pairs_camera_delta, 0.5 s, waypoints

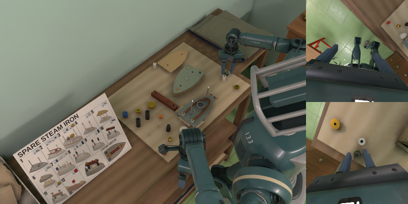R 387 -160 1791, 0 76 65, -100 0 -1, 35. L 115 237 1199, 0 61 79, 30 -76 58, 110. Base. Camera 1361, 0 -61 -79

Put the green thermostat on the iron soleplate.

R: position x=+0 y=+0 z=+0 grip=-22
